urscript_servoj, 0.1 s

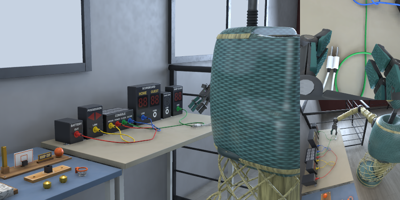R joints 95 77 70 102 134 52 -73, 699 -399 108, 18 70 -69, 97 -25 0, 70. Torso joints 624. Base. Camera -849 1317 515, 74 -65 -15, -66 -75 0
servoj([1.6551, 1.3446, 1.2274, 1.7736, 2.3378, 0.9023, -1.2685])
rq_move(96)
set_torso([0.624])
set_base([0.000, 0.000, 0.0000])

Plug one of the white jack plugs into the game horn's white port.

servoj([1.6276, 1.3517, 1.2267, 1.7306, 2.3809, 1.0022, -1.4222])
set_base([0.000, 0.000, 0.0002])
